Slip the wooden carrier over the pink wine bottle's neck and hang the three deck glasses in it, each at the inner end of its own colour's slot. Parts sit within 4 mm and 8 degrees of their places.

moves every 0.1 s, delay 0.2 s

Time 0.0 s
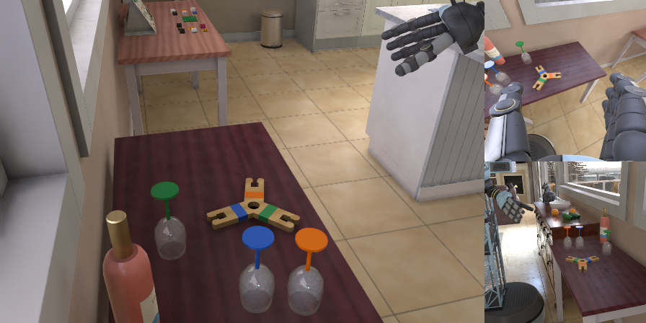C533 R592578483417553516519501598153t500408676i530590678m500590678r470590678e634429495

hold
R500501500
R500505500e500506500
R500511500e500511500
R500517500e500517500
R500521500e500521501
R500525500e500526502
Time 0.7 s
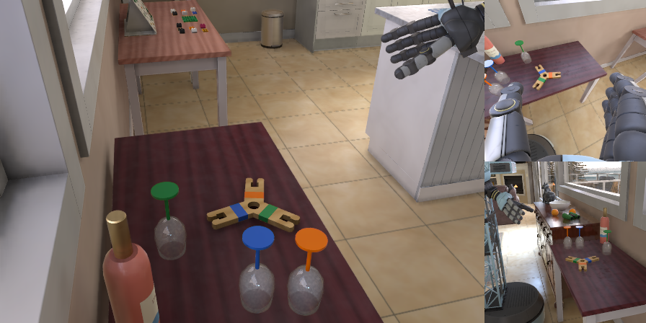C533 R592582483417553516519501598153t500408676i530590678m500590678r470590678e634434495

R500524500e500525502
R500520499e500520500
R500520499e500520500
R500519499e500520499
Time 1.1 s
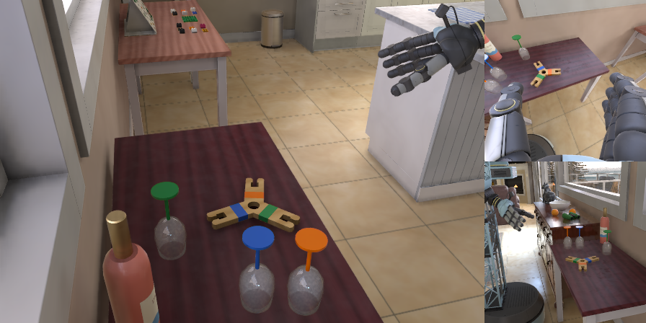C533 R592591484417553516519501598153t500408676i530590678m500590678r470590678e634442496

R500520500e500520499
R500522500e500522500
R500521500e500522500
R500520500e500521500
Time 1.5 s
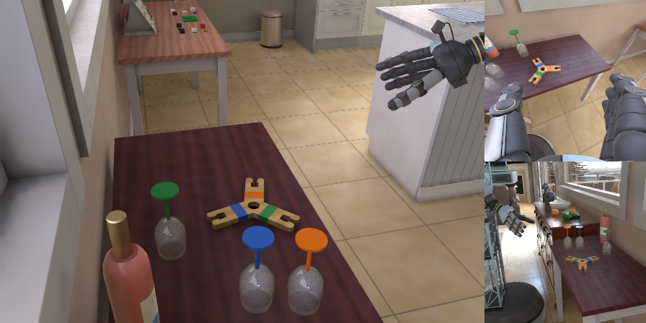C533 R592600483417553516519501598153t500408676i530590678m500590678r470590678e634450495

R500519500e500519500
R500519500e500518500
R500519500e500519500
R500519500e500519500
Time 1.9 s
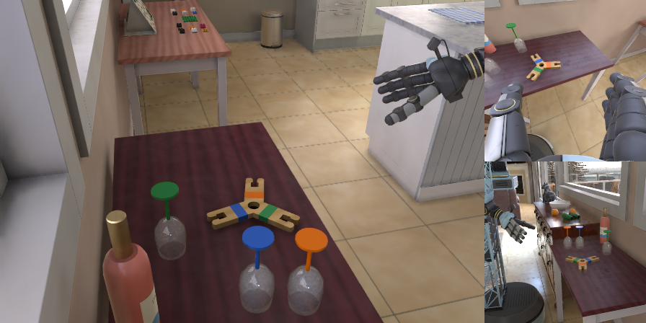C533 R592610483417553516519501598153t500408676i530590678m500590678r470590678e634462495

R500519500e500519500
R500519500e500519500
R501519499e500519500
R500518499e500518499
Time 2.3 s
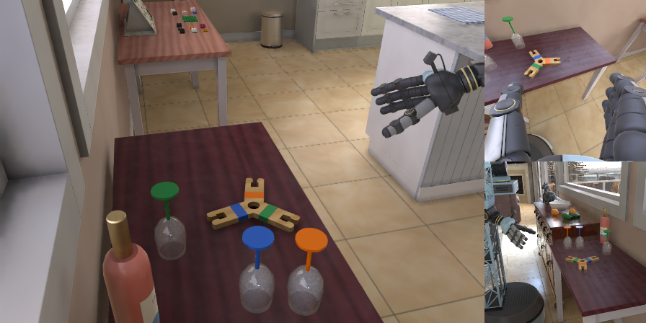C533 R592618484417553516519501598153t500408676i530590678m500590678r470590678e634470496

R500518500e500518499
R500516500e500515498
R500511500e500511497
R500505500
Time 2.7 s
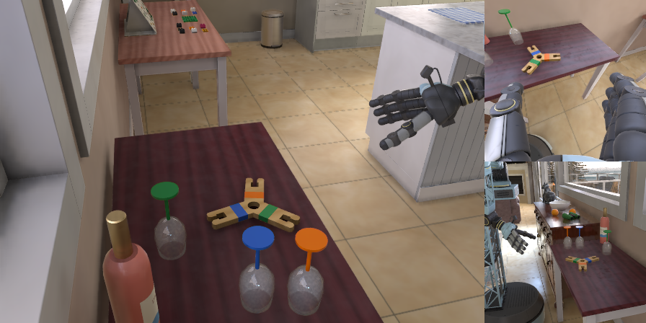C533 R592626483417553516519501598153t500408676i530590678m500590678r470590678e634478495

hold
hold
hold
hold
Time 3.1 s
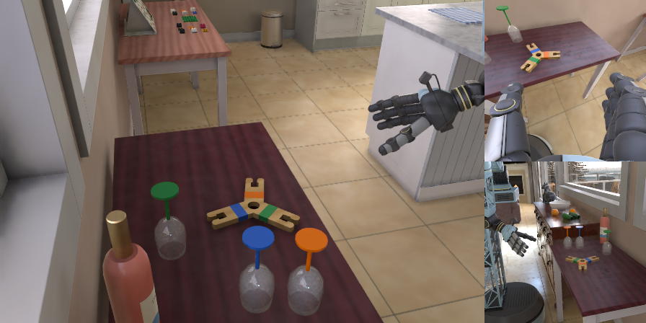C533 R592628483417553516519501598153t500408676i530590678m500590678r470590678e634479494

R490499491500498500500
R478497481500496499500t500504500i500496500m500496500r500496500
R466495472500493499500t500507500i500493500m500493500r500493500
R460494466500492499500t500510500i500490500m500490500r500490500
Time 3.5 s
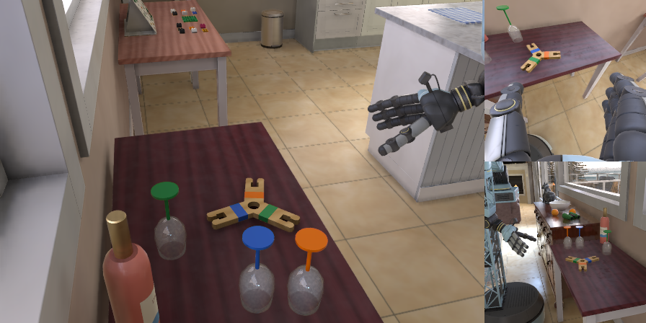C533 R591628482417553515518501598153t500408676i530590678m500590678r470590678e633479494

R458493465500492499500t500510499i500490499m500490499r500490499
R457493464500491498500t500509499i500489499m500489499r500489499e466490483
R457494464500491498500t500508500i500489500m500489500r500489500
R458493465500491499500t500507500i500490500m500490500r500490500
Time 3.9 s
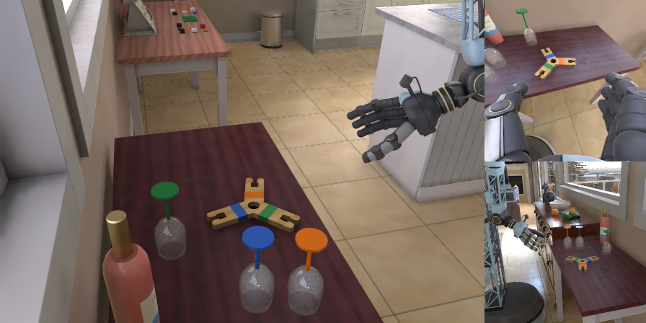C533 R572625467417555504506501600135t500419676i530578678m500578678r470578678e616474488

R458493464500491499500t500507500i500494500m500494500r500494500
R458493463500491499500t500507500i500495500m500495500r500495500e468489477
R458493464500492499500t500507499i500495500m500495500r500495500e470489476
R459493464500492499500t500499500i500498500m500498500r500498500e470489475
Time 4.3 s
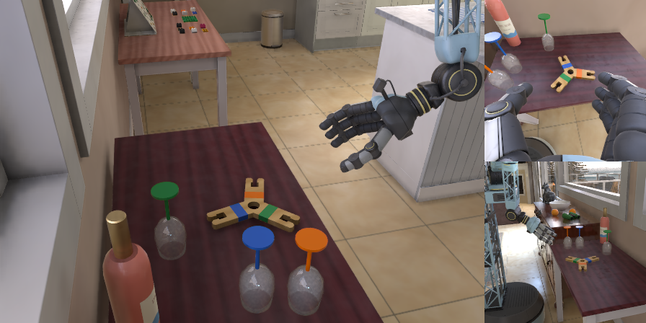C533 R553622451418557493493501600116t500428676i530567678m500567678r470567678e600470478

R459493464501491499500t500509501i500492500m500492500r500492500e471488474
R458492464501491499500t500499500i500499500m500499500r500499500e473488472
R459492463500491499500t500504499e475489472
R459493463500492499500t500506499i500498500m500498500r500498500e476490473
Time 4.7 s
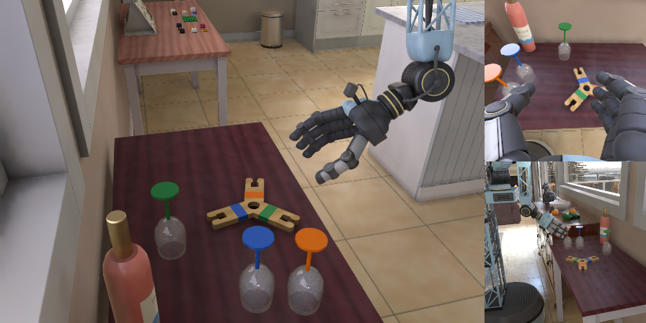C533 R537620438420558485482501598109t500431676i530563678m500563678r470563678e591466470

R458493464501492499500t500502499i500501500m500501500r500501500e478491473
R458494464501491499500e479492473
R459495464501491499500t500499500e480495474
R458496464500492499500e481497477
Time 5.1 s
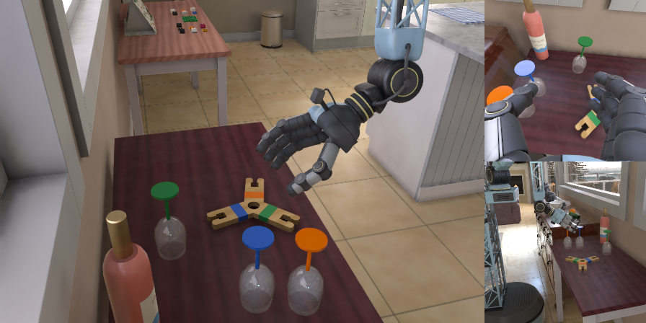C533 R517617420424560474468500595102t500436676i530561678m500561678r470561678e578461455

R458498464500491499500e481501479
R458500464501491499500e481504481
R458504463501491499500e480509483
R459507464501491498500e479514485
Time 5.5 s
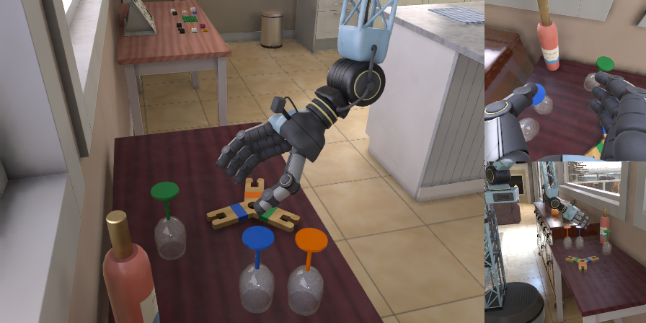C533 R501615406429561466457501590104t500435676i530562678m500562678r470562678e572461448

R459511465501491499500e478518487
R460513466501492499500e477523489
R466516470501492499500e480525493
R472514475501493499500e484524496
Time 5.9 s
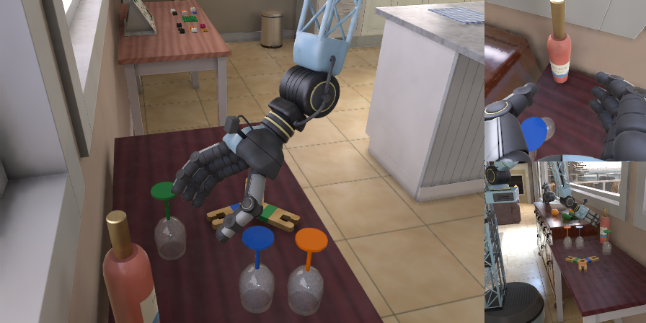C533 R480619388436563456444500583104t500435676i530562678m500562678r470562678e560470440

R480511483501494500500
R486507489501496500500
R494505495500498500500
hold
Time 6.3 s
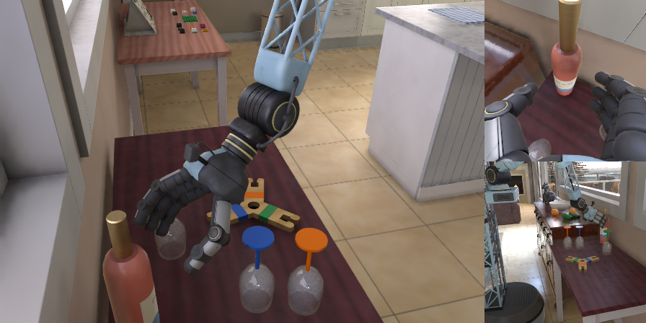C533 R470624379441564451436500577104t500435676i530562678m500562678r470562678e555477440

hold
hold
R490504492t500503500i500498500m500498500r500498500
R480508484t500507500i500495500m500495500r500495500
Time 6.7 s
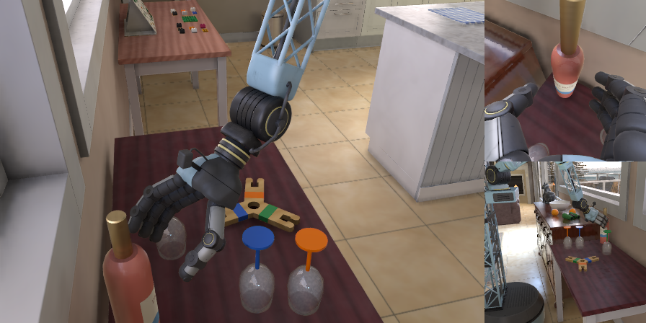C533 R468626378442564450435500576104t500435676i530562678m500562678r470562678e554479440

R474514478t500510500i500491500m500491500r500491500e483519485
R474515479t500511500i500489500m500489500r500489500e483521485
R481512484i500488500m500488500r500488500e487517488
R489507491t500506500i500488500m500488500r500488500e492509491
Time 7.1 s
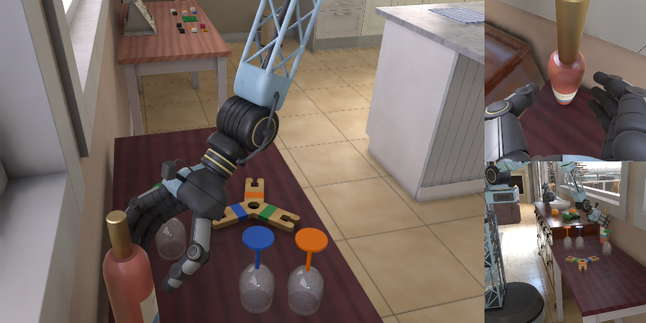C533 R459630371442564450435500576091t500442676i530556678m500556678r470556678e548487435

R495503495t500505500i500488500m500488500r500488500e496504494
R498501497t500507500i500495500m500495500r500495500e498502497
R499501499t500509500i500495500m500501500r500495500
Rt500505500i500498500m500498500r500498500
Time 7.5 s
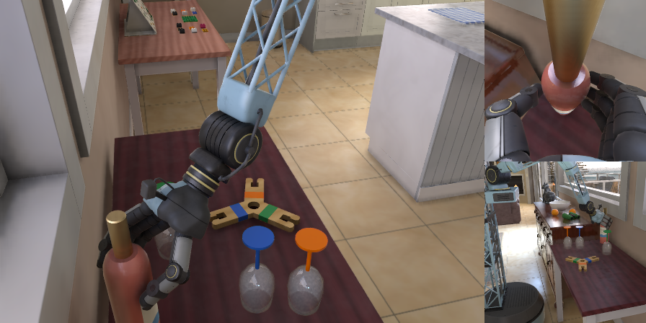C533 R455633367442564450435500576072t500449676i530542678m500544678r470542678e546490432

Rt500515498i500492499m500490499r500492499
Rt500525494i500486497m500482497r500487497
Rt500529493i500485497m500482497r500485497
Rt500530493i500484497m500480497r500484497
Ri500484497m500480496
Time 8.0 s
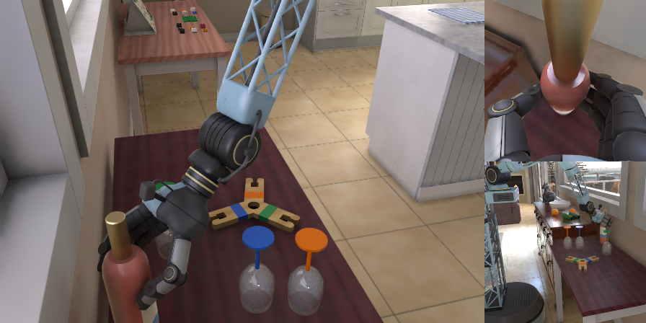C533 R455633367442564450435500576067t500453676i530539678m500543678r470539678e546490432

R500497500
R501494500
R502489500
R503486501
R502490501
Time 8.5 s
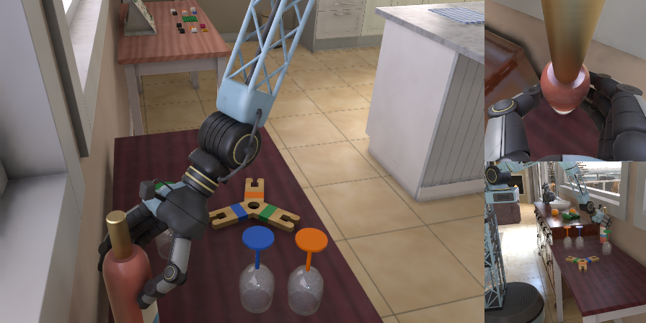C533 R455632367442565450435500576067t500453676i530539678m500543678r470539678e546489432

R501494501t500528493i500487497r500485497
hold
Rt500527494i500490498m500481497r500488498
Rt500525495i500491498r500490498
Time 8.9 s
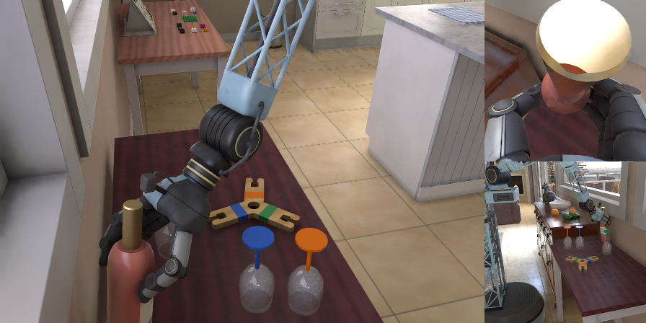C533 R455629367442565450435500576067t500453676i530536678m500543678r470537678e547486432

R502497501t500524495i500492498m500482497
R506492504500501500500r500491498
R513487510500502500500
R520485519501503499500i500492499e512477503
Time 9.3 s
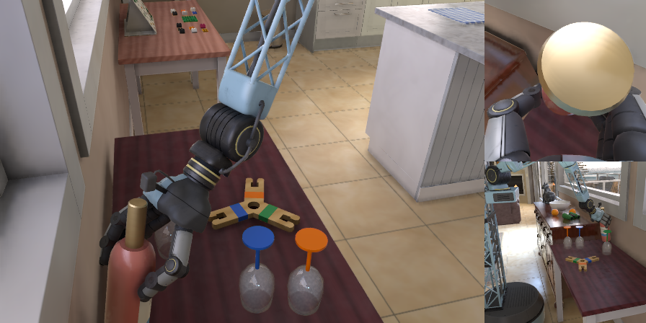C533 R456629367442565450435500576067t500453675i530536678m500544678r470537678e547486432

R526486527502505498500t500523496e515473503
R529487534503507497500e517470502
R532488539504507496500
R532488541504508495500
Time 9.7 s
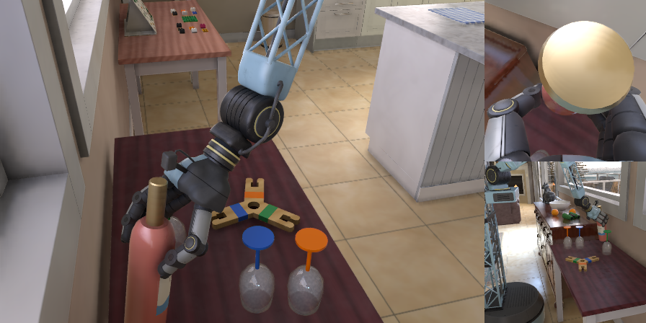C533 R465623377441567456440500580067t500453675i530536678m500544678r470537677e552476432

R531489543503508494500
R529491544503508494500e520477507
R527492546504509494500e520481508
R523492547504509494500
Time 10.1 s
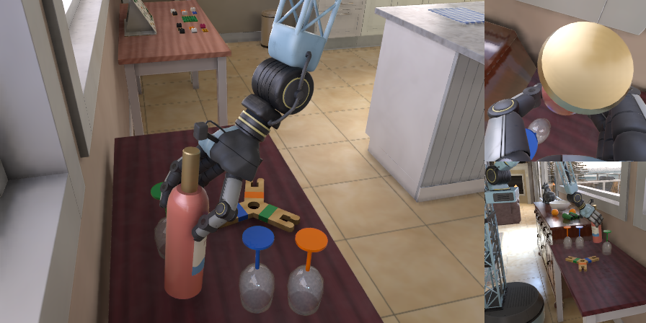C533 R478620394441574466450500587067t500453676i530536678m500544678r470537677e560463433

R520493548503509494500
R513494551502509495500
R506495552502509496500e518496521
R497494552501509498500e516501523
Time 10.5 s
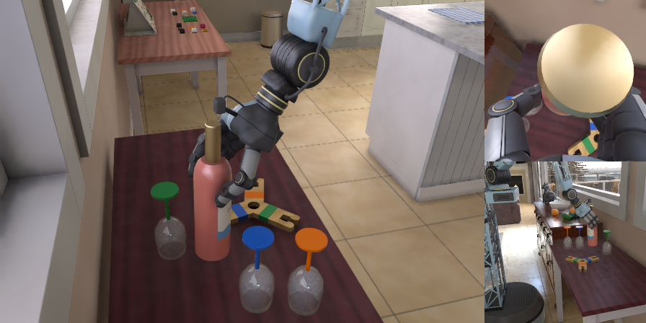C533 R488617418444580479464499593067t500453676i530536678m500544678r470537677e570455439

R489495550501510499500e513505522
R479495546501510500500e508510520
R471495542500510501500
R465498538500509501500
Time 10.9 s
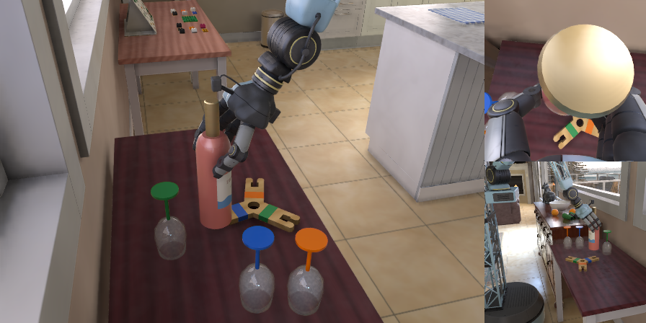C533 R485616437444582487476499597067t500453676i530536678m500544678r470537677e575456446

R463502534501509502500
R465509529501509502500
R470514523501508501500
R479517518501507500500
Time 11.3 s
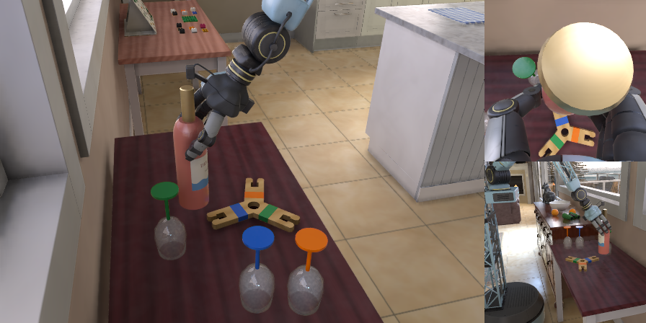C533 R468618455442581496490499600067t500453676i530536678m500544678r470537678e572466453

R486516513501506500500
R492513506501504500500
R496508502501503500500
hold
